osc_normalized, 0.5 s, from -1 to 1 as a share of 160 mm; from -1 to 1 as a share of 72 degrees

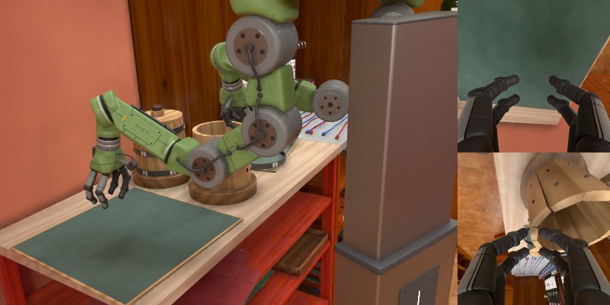R 492 -36 254, 30 -37 -88, 83 55 6, 16, tips 18 -16 146, 18 16 146, -18 17 146, -18 -16 146. L 493 415 138, 17 9 -98, -46 89 0, 47, tips 19 31 146, 18 -31 147, -18 -32 146, -18 32 146. Base. Camera -606 755 643, 78 -53 -34, -57 -82 -5

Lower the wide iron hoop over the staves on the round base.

[0.010, -0.080, 0.191, -0.005, 0.022, 0.060, 1.00, 0.000, 0.048, -0.013, 0.000, -0.062, -0.018, 0.000, -0.057, -0.019, 0.000, 0.062, -0.018, -0.100, -0.661, -0.077, 0.007, 0.072, -0.316, 0.82, 0.000, -0.071, 0.001, 0.000, 0.072, 0.001, 0.000, 0.095, 0.001, 0.000, -0.093, 0.001, 0.000, 0.000, 0.000]
